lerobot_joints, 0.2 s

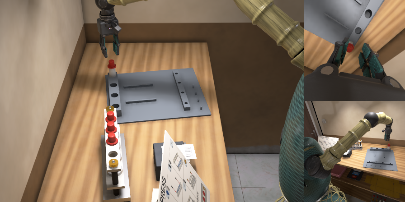R joints 124 16 22 56 -28 -73 55, 971 -299 198, -1 1 -100, 73 68 0, 40. Torso joints 588. Base. Camera 200 1129 1088, 30 -75 -59, -93 -37 -2
{"j1.pos": 123.5, "j2.pos": 16.1, "j3.pos": 21.7, "j4.pos": 56.4, "j5.pos": -27.7, "j6.pos": -72.7, "j7.pos": 55.2, "grip.pos": 35, "t1.pos": 588.2, "forward.pos": 0.0, "left.pos": 0.0, "turn_left.pos": 0.0}

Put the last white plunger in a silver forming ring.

{"j1.pos": 120.9, "j2.pos": 17.1, "j3.pos": 21.6, "j4.pos": 52.4, "j5.pos": -28.2, "j6.pos": -73.2, "j7.pos": 51.7, "grip.pos": 35, "t1.pos": 588.3, "forward.pos": 0.0, "left.pos": 0.0, "turn_left.pos": 0.0}
